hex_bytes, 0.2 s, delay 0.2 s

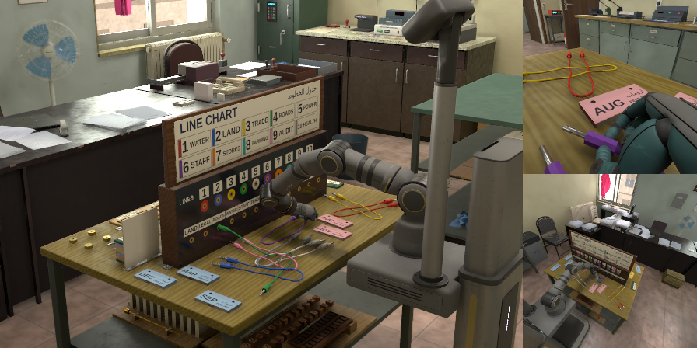R 151 928 2249, 12 74 66, 98 0 -19, 3, tips 15 27 91, 15 47 93, 6 38 56. Base. Camera 942, 0 32 95, 100 1 0

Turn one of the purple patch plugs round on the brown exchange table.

8E586E6588B77F4738FFF80080080080A7FC7F1800800800800800800
